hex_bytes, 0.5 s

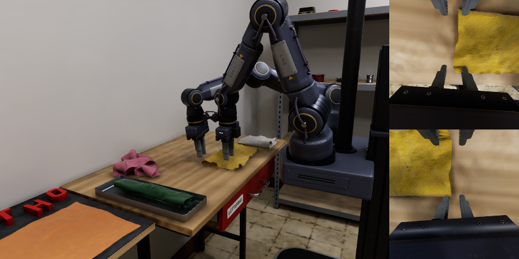R 17 361 1090, 13 99 4, -43 9 -90, 23. L 118 355 1039, 4 100 8, 51 -9 85, 33. Base. Camera 1219, -1 24 97, 100 3 0

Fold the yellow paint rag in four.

83573D9BF7DA81E923CA88007FC801800800800B43800800800
